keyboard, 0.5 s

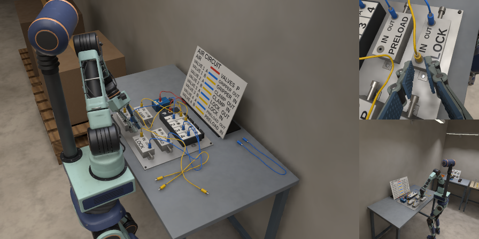R -208 1075 1338, 53 78 -33, -52 0 -85, 23. Base. Camera 1161, 0 61 79, 100 -1 0

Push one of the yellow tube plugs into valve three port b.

> d47 r92 s3 i12 q2 j20 z7
